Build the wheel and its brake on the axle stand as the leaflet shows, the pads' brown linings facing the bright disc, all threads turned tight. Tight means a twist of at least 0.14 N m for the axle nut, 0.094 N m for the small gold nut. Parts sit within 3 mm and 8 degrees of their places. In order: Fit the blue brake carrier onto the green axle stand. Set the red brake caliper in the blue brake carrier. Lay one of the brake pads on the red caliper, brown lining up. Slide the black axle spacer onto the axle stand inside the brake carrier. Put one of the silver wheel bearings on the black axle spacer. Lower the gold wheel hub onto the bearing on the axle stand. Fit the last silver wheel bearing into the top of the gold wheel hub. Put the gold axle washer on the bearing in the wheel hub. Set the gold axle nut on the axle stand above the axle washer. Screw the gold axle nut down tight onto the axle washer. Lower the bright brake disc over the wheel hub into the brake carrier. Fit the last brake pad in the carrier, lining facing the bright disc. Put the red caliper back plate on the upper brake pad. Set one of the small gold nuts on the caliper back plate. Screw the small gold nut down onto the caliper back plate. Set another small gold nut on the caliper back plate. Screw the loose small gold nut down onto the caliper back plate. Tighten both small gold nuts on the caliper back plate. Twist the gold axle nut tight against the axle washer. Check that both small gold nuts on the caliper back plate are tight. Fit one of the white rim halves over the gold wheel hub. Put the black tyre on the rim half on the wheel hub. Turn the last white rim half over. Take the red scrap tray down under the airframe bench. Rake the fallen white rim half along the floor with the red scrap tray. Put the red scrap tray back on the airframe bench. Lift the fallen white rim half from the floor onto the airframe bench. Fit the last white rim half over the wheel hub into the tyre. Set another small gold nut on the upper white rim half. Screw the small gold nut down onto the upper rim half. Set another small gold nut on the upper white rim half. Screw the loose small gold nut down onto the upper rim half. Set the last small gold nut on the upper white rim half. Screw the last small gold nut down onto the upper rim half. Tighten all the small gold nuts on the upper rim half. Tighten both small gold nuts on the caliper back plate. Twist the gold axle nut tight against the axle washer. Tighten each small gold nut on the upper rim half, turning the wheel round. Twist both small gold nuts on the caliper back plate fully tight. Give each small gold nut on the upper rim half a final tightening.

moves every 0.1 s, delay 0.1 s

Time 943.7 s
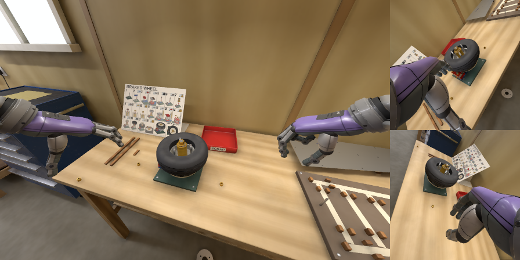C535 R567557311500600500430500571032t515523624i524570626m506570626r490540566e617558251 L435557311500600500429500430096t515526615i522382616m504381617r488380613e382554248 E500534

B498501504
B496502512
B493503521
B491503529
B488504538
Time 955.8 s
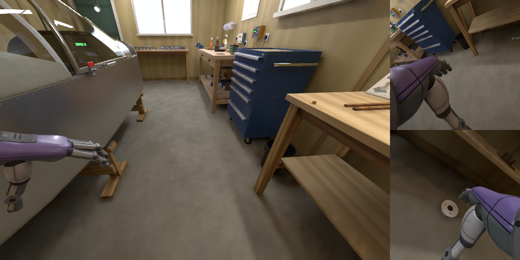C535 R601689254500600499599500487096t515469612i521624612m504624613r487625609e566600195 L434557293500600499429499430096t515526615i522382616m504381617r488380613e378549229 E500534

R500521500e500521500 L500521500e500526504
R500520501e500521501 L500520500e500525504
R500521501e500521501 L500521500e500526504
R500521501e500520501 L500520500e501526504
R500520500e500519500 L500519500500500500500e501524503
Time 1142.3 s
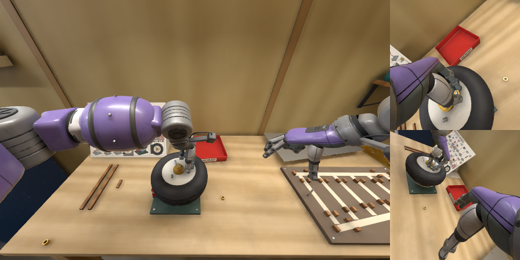C535 R568568314500600500429500571096t515488623i523606624m506606625r490540566e619558245 L497586327497597475488475404009t515467625i524445626m506443625r490460566e421531297 E500534

L501501500499530500500t501484496i499504498m500507498r500500497
L501501499500546500500t501484495i498506497m499507497r500500497e488501494
L501501499500554500500r500500497
L501501500500557500500t500486495r500500497
L501501500500556499500r500500497
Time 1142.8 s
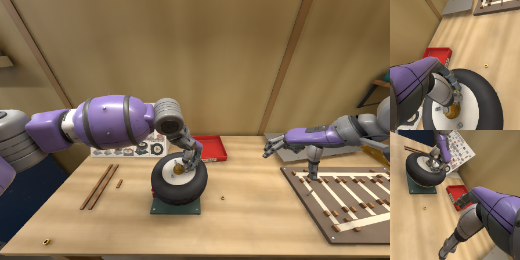C535 R568568314500600500429500571096t515488623i523606624m506606625r490540566e619558245 L497587327480596482429474435005t517463624i523445624m505443625r490460562e418532295 E500534

L501501499500556499500
L500501499500557499500t498488496r500499497e512505506
L500501500500557500500
L500501500500556500500
L500501499500557500500t496489496r500499498
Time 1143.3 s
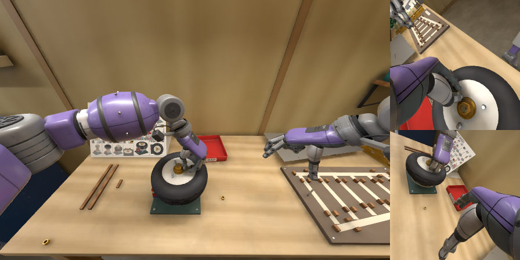C535 R568568314500600500429500571096t515488623i523606624m506606625r490540566e620558245 L496586327475597507407474525003t519462624i523444624m505444625r490459558e422534297 E500534

L500501500500555500500t497489496i499506498e526501509
L500501500500557500500t496494498i499504499m501505497r499499499
L500502500500556500500t495499500i500503500m501504498r500500501
L500502499499553500500e523497506
L501501500499535500500t496497499i499503499r500501503
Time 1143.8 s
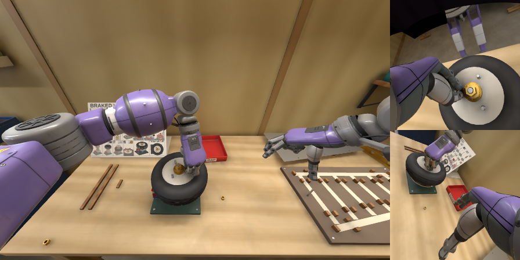C535 R568568314500600500429500571096t515488623i523606624m506606625r490540566e620558245 L496586327492596525470474592004t520462623i524444625m506442626r490458557e434536301 E500534

hold
Lt497494498m500505497
Lt497493498i499504499m500506497
Lt498494498i499503499m500505498r500500499
L502501500500499500500t499498500i500501500m500502500r500500499
L502501500500497500500t500501500i500499500m500499500r500500501
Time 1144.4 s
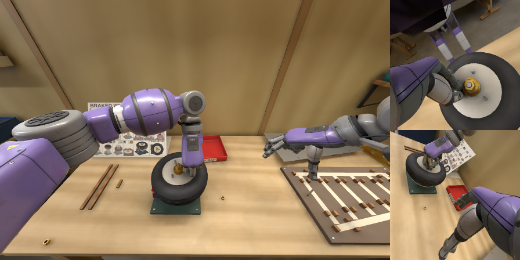C535 R568568314500600500429500571096t515488623i523606624m506606625r490540566e620558245 L496586327497597526489474596004t520461623i524444625m506442626r490459559e437535302 E500534

L502501501500493500500t499502500i500498500r500500501
L502501501500487499500t499502500i500498500m500498500
L502500501500471499500t499503500i500497500m500497500
L503499501500454500500t499503500i499496500m500496500
L502499501500445500500e477499494
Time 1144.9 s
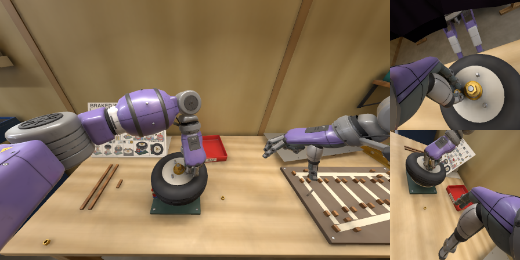C535 R568568314500600500429500571096t515488623i523606624m506606625r490540566e619558245 L497586327490597524461474588010t520465624i524441625m506439626r490459560e435536301 E500534

L501498501500443500500t500501500
L501498502500442499500
L501499502500443499500t498501500i500499500r500501503e476495491
L500499502500443499500t497502501r500501504
L500499501500442499500t497502501r500501505
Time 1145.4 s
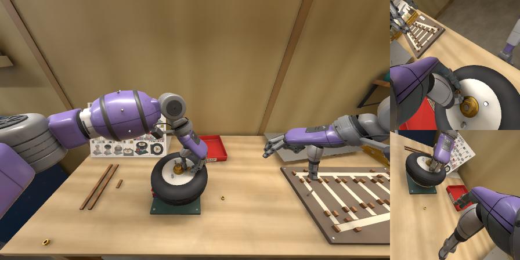C535 R568568314500600500429500571096t515488623i523606624m506606625r490540566e620558245 L497586327474596504404474513015t518467624i523438625m506437626r490459561e423534297 E500534

L500501501499442499500m500500499
L500501501499443500500t499501500r500500502e494490497
L499501502500443500500
L499501501500444500500
L499503501500443499500t499500500e510496505
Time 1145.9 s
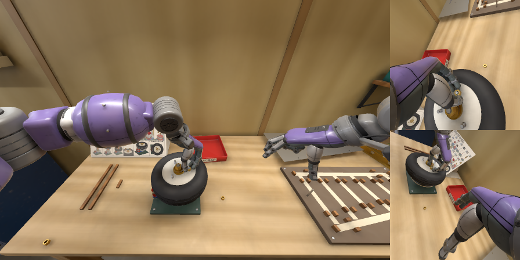C535 R568568314500600500429500571096t515488623i523606624m506606625r490540566e619558245 L496586327483597480439474425017t516469624i523437625m506437625r490460566e418530295 E500534

L499502501500446500500
L499502501500465500500
L500502500500487500500i501498501
hold
Li501497501
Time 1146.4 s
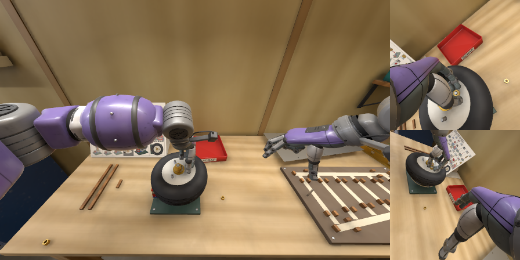C535 R568568314500600500429500571096t515488623i523606624m506606625r490540566e619558245 L497586327499597475494475403016t515469624i523440625m506437625r490460566e422529297 E500534

Lt500497500i500500501m500502501
L500501499499502500500t500494500i500503501m500504501
L500501499499504500500i500504500m500505500
L500502499500505500500t500495500i500505500m500506500
L500502499500505500500t500500499i500506500m500501500
L500501499499508500500t500500499
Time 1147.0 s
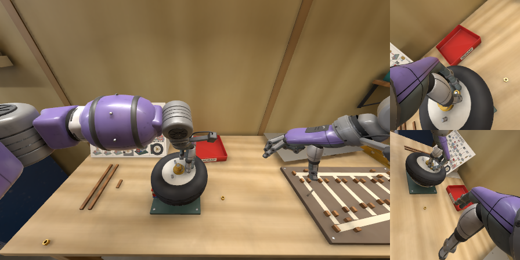C535 R568568314500600500429500571096t515488623i523606624m506606625r490540566e619558245 L497586327498597475490475404008t515465625i524444625m506441626r490460566e421529297 E500534

L501501499499514500500t500494498i500501499m500503498
L501501499499530500500t501488497i499502498m500506497r500500499
L501501499500546500500t501484495i498504497m499508496r500500497e490501495
L501501499500554500500t500484495i498506497m499509496
L501501499500556500500i498507498m500509497r500500497
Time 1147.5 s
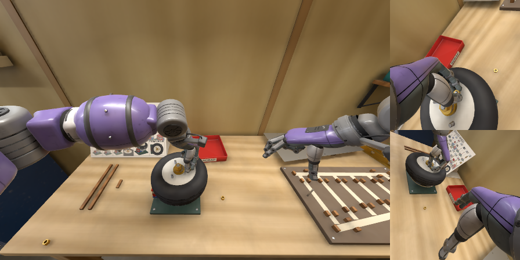C535 R568568314500600500429500571096t515488623i523606624m506606625r490540566e619558245 L497586327487596477452474416005t516463624i524445625m506442625r490460564e419530295 E500534

L501501500500556499500t499486496r500500497
L500501500500556499500
L500502499500556500500t499486495i499507497r500499497e511506505
L500502499500557500500
L499502499500556500500
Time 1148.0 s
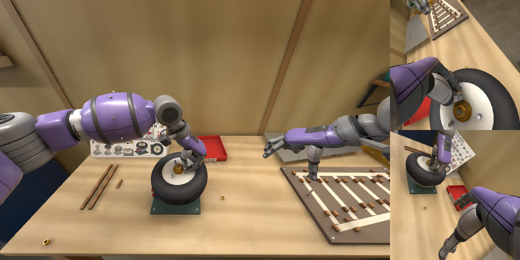C535 R568568314500600500429500571096t515488623i523606624m506606625r490540566e620558245 L497586327474597499403474496005t516463625i523446625m507442626r490460560e420533296 E500534

L499501499500555500500m499508496r500499498
L499502500500557500500e526502509
L499502500500556500500t496491497i498506498m499508496r500499498
L499502500500557500500
L500502500500552501500e524497507
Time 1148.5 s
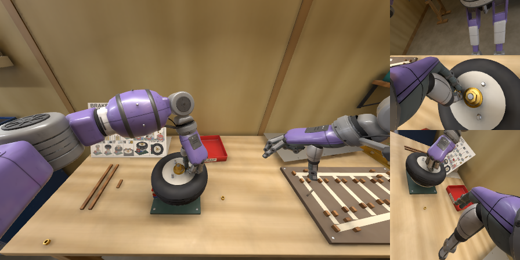C535 R568568314500600500429500571096t515488623i523606624m506606625r490540566e620558245 L496587327486597522444474579004t517462624i524445625m507442626r490458557e431535300 E500534

L501501501500534501500
L501501501500514501500
hold
hold
L502501501500498500500t497492497i499505498m500506497r500500501
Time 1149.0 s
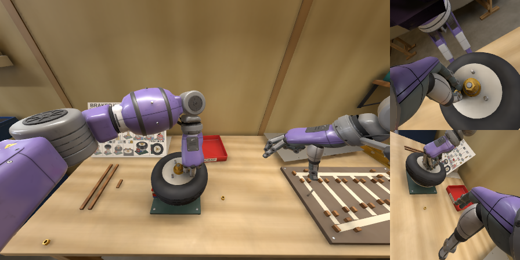C535 R568567314500600500429500571096t515488623i523606624m506606625r490540566e620558245 L496586327498597526490474596005t517463624i524445626m506442626r490458556e437534302 E500534

L502501501500496500500t499497499i500502499m500502499r500500501
L502501501500493500500t500501500i500499500m500499500r500500499
L502501501500488500500t500501500i500499500m500499500r500500499
L502500501500471500500t500502500i499498500m500498500
L503499502500454500500t499502500i499497500m500497500e482500495
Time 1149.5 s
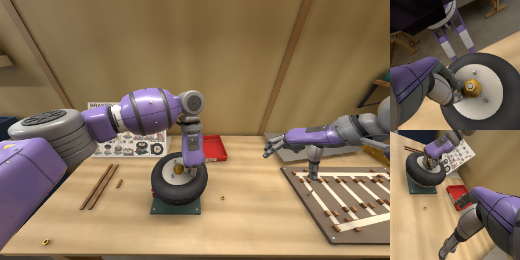C535 R568568314500600500429500571096t515488623i523606624m506606625r490540566e620558245 L496586327495597525480474595007t517464624i524444626m507441626r490458556e436534301 E500534

L502499502500445500500t499505500i500493500m500495500r500501502
L502498502500442500500t499504500r500501505
L501499502500442500500t499502500i500496499m500499499r500502506e474496491
L501498502500443500500i500498500r500501506
L500499501500443499500t499500500i500501500r500501505
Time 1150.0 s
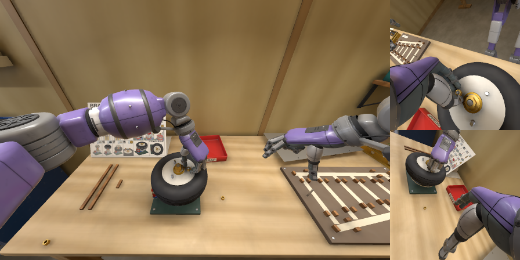C535 R568568314500600500429500571096t515488623i523606624m506606625r490540566e619558245 L497586327476596511413474541018t516469624i524436625m507436626r490459560e425534298 E500534

L500500501500443499500
L499501501499444499500r500500502e487489494
L499501501499444500500
L499502501500443500500
L500502501500443500500
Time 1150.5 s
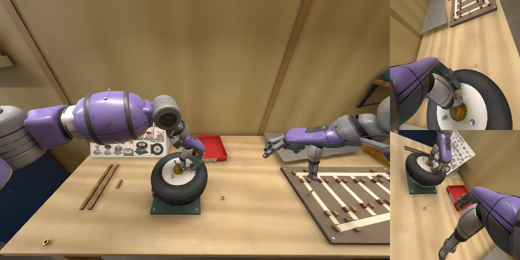C535 R568568314500600500429500571096t515488623i523606624m506606625r490540566e620558245 L496586327478597485420474447017t515469624i524437625m507437625r490460566e417529295 E500534

L499502501500442499500
L498502501500445500500e513496506
L499502501500465500500
L500502500500486500500i500498501
L500502500i500497501
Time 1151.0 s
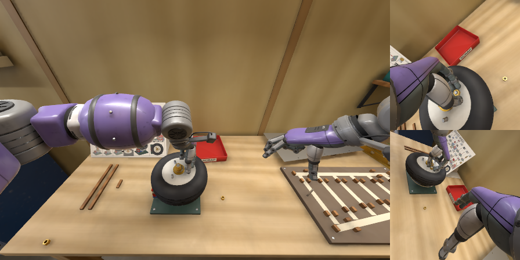C535 R568568314500600500429500571096t515488623i523606624m506606625r490540566e619558245 L497586327498597475491474404016t515469624i524439625m507437625r490460566e422528297 E500534

hold
Lt500497500i500500501m500502501
L500502499499502500500t500495500i500503501m500504501
L500502499499503500500t500495500i501503500m500505500
L500502499499504500500t500495500i501505500m500506500
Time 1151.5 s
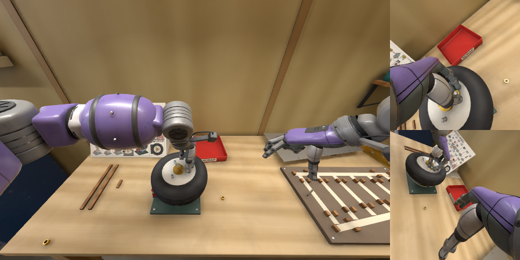C535 R568568314500600500429500571096t515488623i523606624m506606625r490540566e619558245 L497586327499597475493475404010t515466624i523442625m507440626r490460566e422528297 E500534

L500502499499506500500t499500500i500505500m500501500
L501501499499509500500i500503500
L501502499500515500500t500493498i499501499m499504498
L501502498500531500500t501486496i499502498m499506497r500500497
L501501498500546500500t502483494i499504498m499508497e490501495
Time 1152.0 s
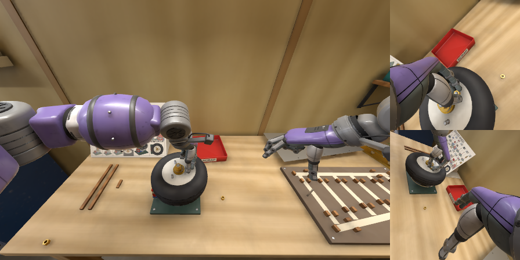C535 R568568314500600500429500571096t515488623i523606624m506606625r490540566e619558245 L497587327494597475475475406007t515465625i524445625m506442625r490460566e421528296 E500534

L501501499499555500500t501485495i499505498r500500497
L501501500500556500500r500500497
L502501499500557499500
L501501499500556499500r500500497
L501501499500557500500
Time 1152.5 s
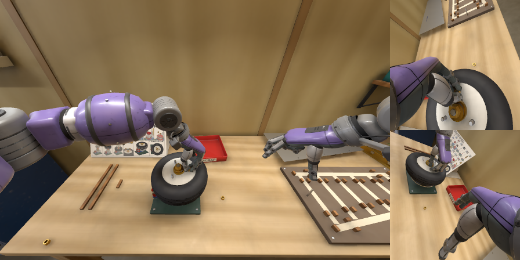C535 R568568314500600500429500571096t515488623i523606624m506606625r490540566e619558245 L496587327475597491409474467004t517463624i524445625m505443626r490460561e418531295 E500534

L501501499500556500500r500499497e517506508
L501501499500556500500
L500501499499557499500
L500501499499558499500t496491497m501506497r500499499e526503509
L499502499500557500500t496496499i499504499m501502499
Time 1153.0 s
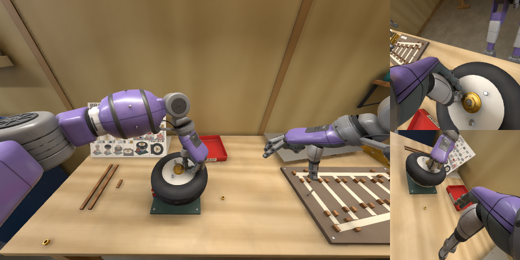C535 R568568314500600500429500571096t515488623i523606624m506606625r490540566e619558245 L496586327480597516423474558003t518461624i524444625m505444625r490459557e426534299 E500534

L499502500500557500500t496496499r500499501
L499502500499553500500e523498506
L500502500499534500500r500501503
hold
L501501501500503500500
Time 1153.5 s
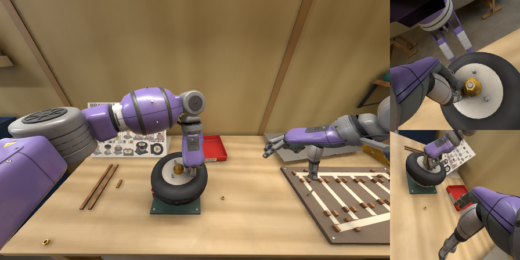C535 R568568314500600500429500571096t515488623i523606624m506606625r490540566e619558245 L497586327497597526489474596005t516463624i524444625m506444625r490458559e437533302 E500534

hold
hold
L501502501500498500500t500495499i499503499m500502499
L501502501500496500500t500498500i500501500m500501500
L501501501500494500500t500501500i500499500m500499500
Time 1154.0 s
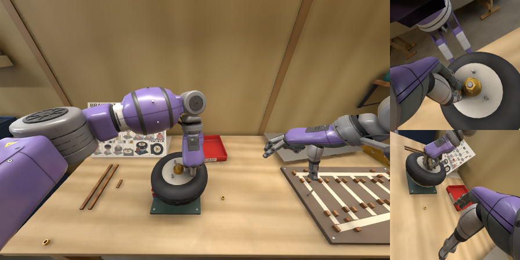C535 R568567314500600500429500571096t515488623i523606624m506606625r490540566e620558245 L497586327497597526488474596005t515463625i524444626m506443626r490459560e438533302 E500534

L501501501500488499500t500501500i500498500m500499500
L502500501500471499500t500502500i500498500m500498500
L502499501500454499500t500503500i500497500m500498500
L502499501500445500500t500505500i500494500m500495500r500500501e476499493
L502498502500442500500i499494500r500501503
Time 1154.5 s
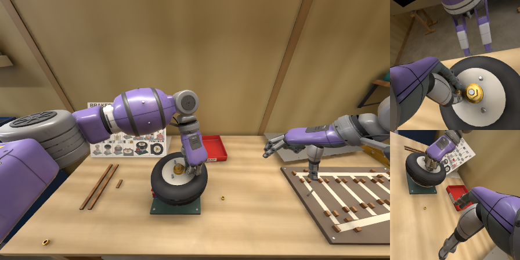C535 R568568314500600500429500571096t515488623i523606624m506606625r490540566e620558245 L497586327485596521444474579011t515466625i525441625m506440626r490459560e433534301 E500534

L502498502500443499500t500502500r500501504e475494491
L501499501500443499500i499499500m500500499r500500504
L500499501500443499500i500501500r500500503
L500500501499443499500e482490492
L500500502499442499500i500501500
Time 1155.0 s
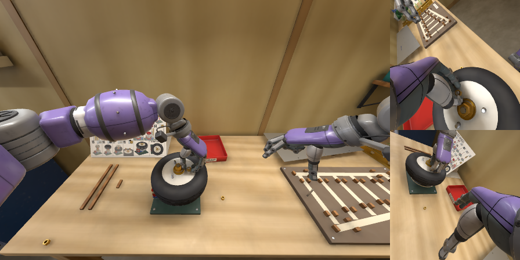C535 R568568314500600500429500571096t515488623i523606624m506606625r490540566e620558245 L497586327474597499404474494017t515469625i524437625m506437625r490460565e421532297 E500534

L499501502500442500500
L499502501500444500500
L499502501500444500500e504493502
L499502501500442500500
L499503501500446500500
